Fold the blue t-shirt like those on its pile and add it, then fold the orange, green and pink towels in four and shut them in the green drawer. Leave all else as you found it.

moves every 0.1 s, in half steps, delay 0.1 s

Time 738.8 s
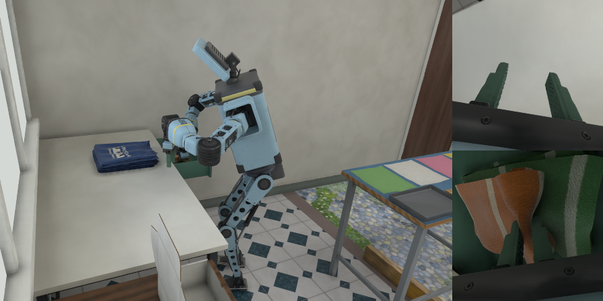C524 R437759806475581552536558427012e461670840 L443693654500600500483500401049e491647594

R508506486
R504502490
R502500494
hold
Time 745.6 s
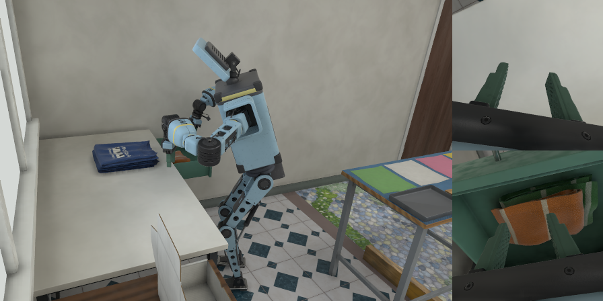C524 R453728834480598494543503410048e522638879 L443693654500600500483500401049e491647594

R476502436516500490503e402524485
R474500438516502490500
R472500438516502492505
R474512438514502494500
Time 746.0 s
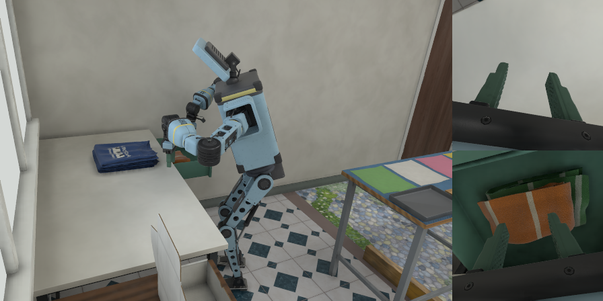C524 R448728821487599506543511410053e501644876 L443693654500600500483500401049e491647594

R472522442512500496503
R476534446510500498500
R478542450510500500503
R478548456510500500500
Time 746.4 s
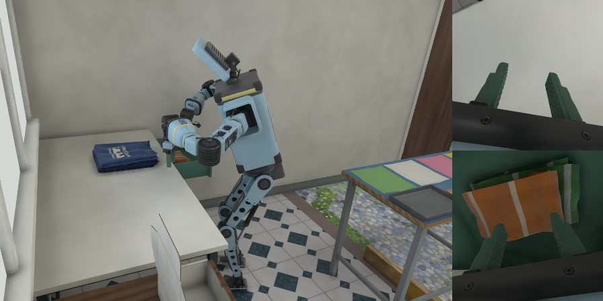C524 R443733808489598515543518411059e482650867 L443693654500600500483500401049e491647594

R478550460508500500500
R484542468506500500500e458524458
R490530478504500500500
R494516490502500500500
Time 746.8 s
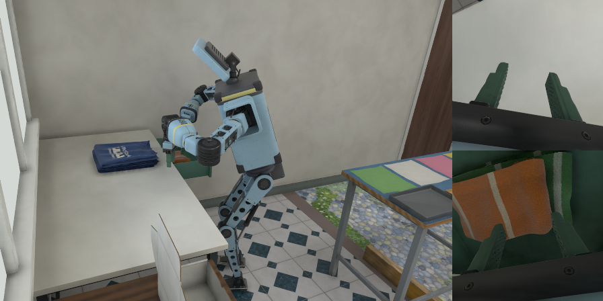C524 R439743801489597521543523413059e470657857 L443693654500600500483500401049e491647594

hold
R500500500
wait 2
R500508500
R498516502498500498500
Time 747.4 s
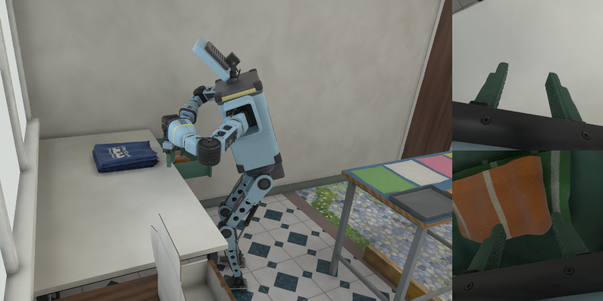C524 R438744800489597521543524413059e469658855 L443693654500600500483500401049e491646594

R498526502496500498500
R498532502494500498500
R498536502494500496500
R496534502494502496500
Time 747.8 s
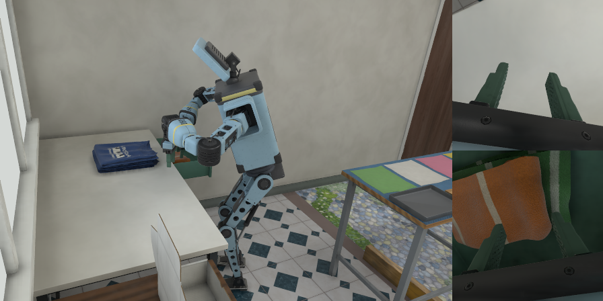C524 R438749800491598519543521412059e469661854 L443693654500600500483500401049e491646594

R498534502492502498500
R500536502492500498500
R498536502490500496500
R500536500490500496500
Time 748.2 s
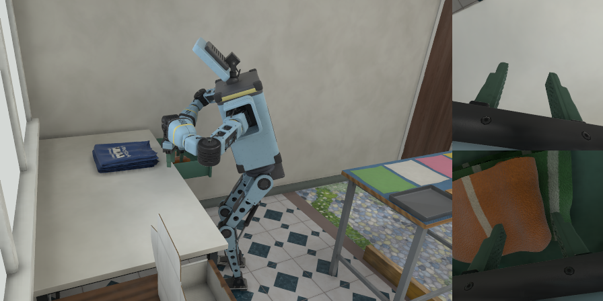C524 R438757801493599514543515411059e470664854 L443693654500600500483500401049e491646594

R500536500
R500534500498500498500e494512488
R500528500
R500520500
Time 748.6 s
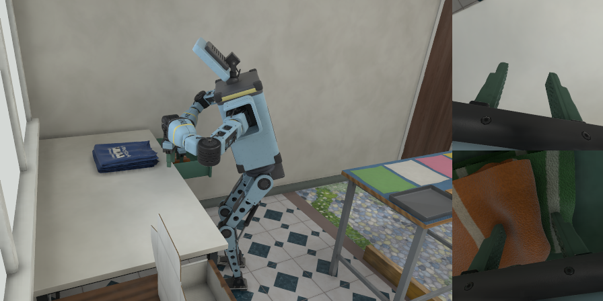C524 R438765801496599509543510410059e471667853 L443693654500600500483500401049e491646594

hold
hold
hold
hold
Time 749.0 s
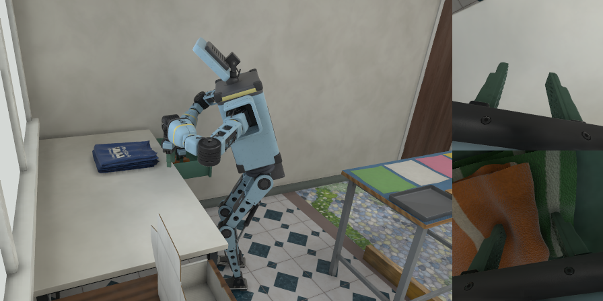C524 R437767800496599509543510410059e470668852 L443693654500600500483500401049e491646594

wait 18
R500504502
R500504504496500498493
R498502504492500496500
R498500506490500496493
R498500506490500496500
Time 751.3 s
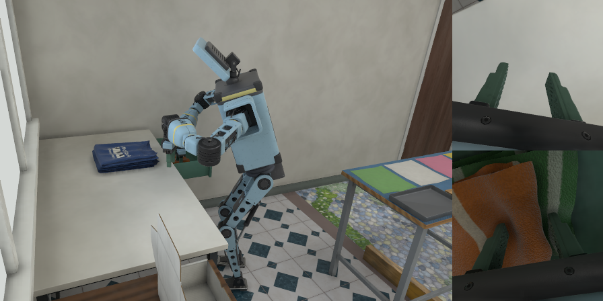C524 R437767801497600506543507410048e471667852 L443693654500600500483500401049e491646594

R498500506492500496494
R498502506494500496500
R500504506496500498494
R498504508
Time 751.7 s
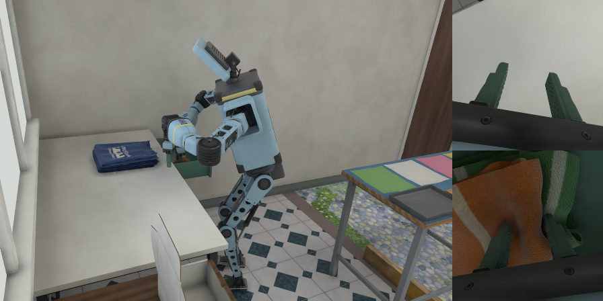C524 R436766802500600501543501410037e472666854 L443693654500600500483500401049e491646594

R500502506500500498497
R500502506
R500504506
R500504504500500500500
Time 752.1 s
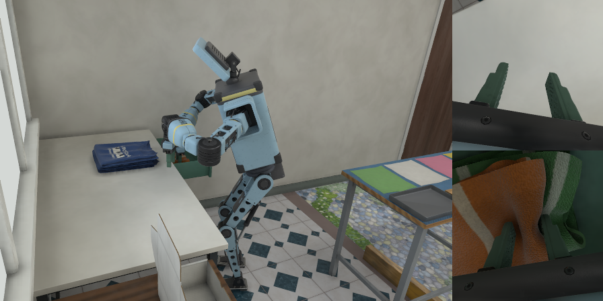C524 R436766803500600500543500410034e472666855 L443693654500600500483500401049e491646594

hold
hold
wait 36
R500500502496500498500
R500496502494500496500
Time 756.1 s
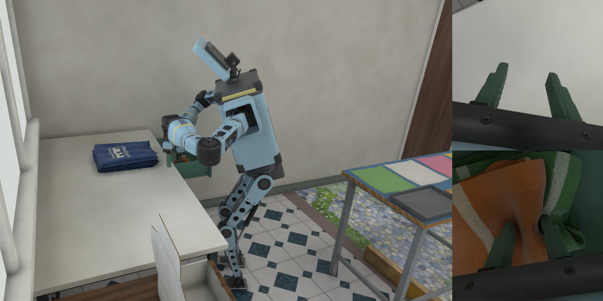C524 R436766803500600500543500410034e472666855 L443693654500600500483500401049e491646594

R502492502492500496500
R502492500492500496500
R500490500490500496500
R500490500492500496500
